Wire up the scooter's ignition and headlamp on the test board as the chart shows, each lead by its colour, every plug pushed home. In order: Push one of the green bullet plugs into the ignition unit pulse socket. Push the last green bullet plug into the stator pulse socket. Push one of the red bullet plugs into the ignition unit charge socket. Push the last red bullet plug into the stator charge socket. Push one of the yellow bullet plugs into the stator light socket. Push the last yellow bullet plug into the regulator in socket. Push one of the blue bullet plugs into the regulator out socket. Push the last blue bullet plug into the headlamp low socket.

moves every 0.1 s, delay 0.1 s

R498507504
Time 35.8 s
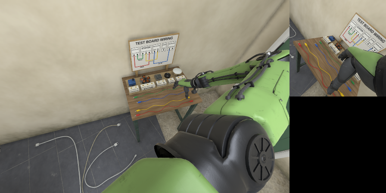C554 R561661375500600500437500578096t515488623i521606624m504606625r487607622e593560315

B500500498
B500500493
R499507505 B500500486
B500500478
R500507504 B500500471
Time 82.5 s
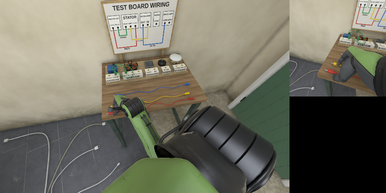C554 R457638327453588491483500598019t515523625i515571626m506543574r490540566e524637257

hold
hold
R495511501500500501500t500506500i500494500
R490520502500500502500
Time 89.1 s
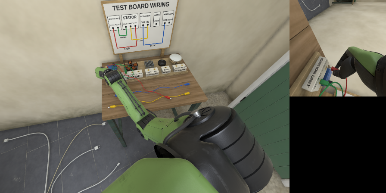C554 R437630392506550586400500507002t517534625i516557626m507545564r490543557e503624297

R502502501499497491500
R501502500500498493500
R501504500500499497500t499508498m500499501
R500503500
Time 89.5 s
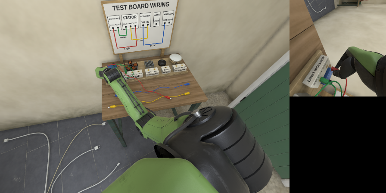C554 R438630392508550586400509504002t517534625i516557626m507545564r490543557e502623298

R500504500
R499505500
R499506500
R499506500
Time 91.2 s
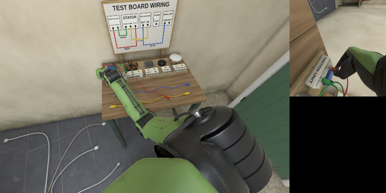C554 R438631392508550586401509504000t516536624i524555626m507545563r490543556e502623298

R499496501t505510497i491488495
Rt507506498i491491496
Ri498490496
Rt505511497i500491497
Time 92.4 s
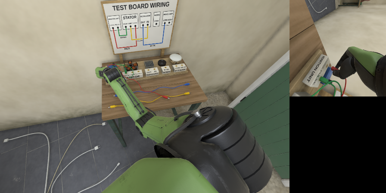C554 R438630392508550586401511503001t518535624i516557626m507545563r489543555e502623298

R499505499
R500506500
R500506500
R500506500
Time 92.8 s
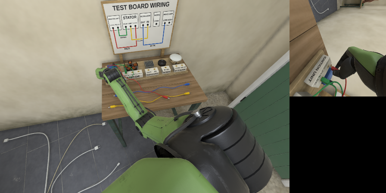C554 R438631392508550586401512503001t517535624i516557626m507545563r489543555e502623298

R499507500
R499507500t500511497i502487495
R500507500t501513496i503485494
Rt502515495i503483493
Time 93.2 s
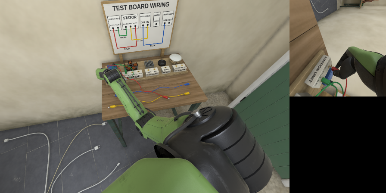C554 R437632392508549587401512503001t516534624i516557626m507545563r489543555e502623298

Rt502517494i503482493
Rt503519493i504481492
Ri504480492
hold
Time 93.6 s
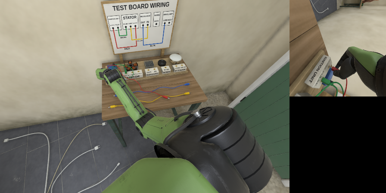C554 R437632392508549587401511503000t516536624i521556626m507545563r489543555e502623298

Rt505515495
Rt508508498i490490495
Rt505505499i489495498
R499500500t505505499i491495498
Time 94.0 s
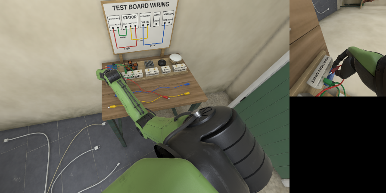C554 R438633392508550586401512503000t511536624i520555626m507545563r489543555e502624298

R499496500t503507498i498491497r500500501
R499494500t502507498m500500501
R499493500t501507498
R499495500
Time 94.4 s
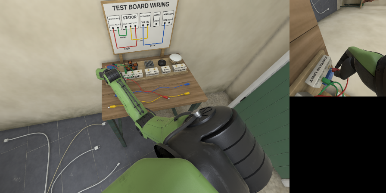C554 R438631392508550586401512502001t511534624i516556626m507545563r489543556e502623298

Rm500499501r501500501
Ri501491497
hold
R500501500
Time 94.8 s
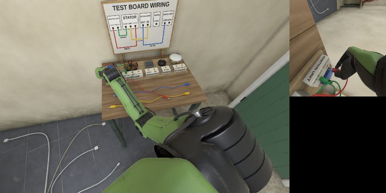C554 R438630392508550586401512502001t510534624i516556626m507544564r490543557e501623298

hold
hold
R499502501500502504500
R497503501500503509500
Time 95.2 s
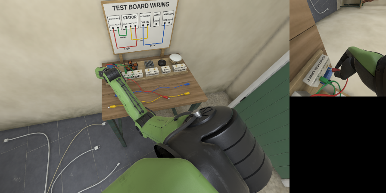C554 R438630392508550586401510503001t510534624i516556626m507544564r490543557e502623298

R497504501500504511500
R497504500500504511500
R498502500500502507500
hold
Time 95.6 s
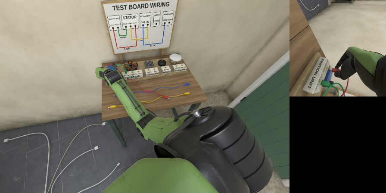C554 R436631392505552586400496508001t510534624i516556626m507544564r490543557e503624297

R499501500
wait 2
R499502500
R499503500500500501500
R499504500
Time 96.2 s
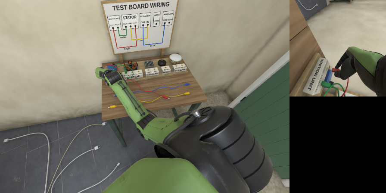C554 R436631392505551586400496508001t510534624i516556626m507544564r490543557e503624296

R499505500
R499505500
R500506500
R500506500
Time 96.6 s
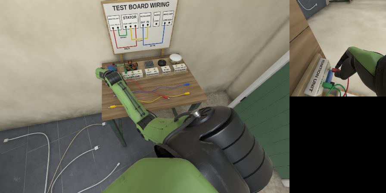C554 R436632392505551586400495508001t510534624i516556626m507544564r490543557e503625296

R500507500500500500500
R500507500t502509498i502490496
Rt502510498i502488496
Rt502511497i502486495m500501499r499500499
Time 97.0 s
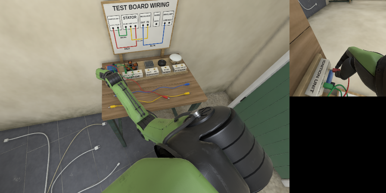C554 R436633393504551586400495508000t508535624i516556626m507544564r490543557e503625296

Rt502512496i503485494
Rt502512496i503483493
Rt502513496i503482493
Rt505511497i501487495m500500499
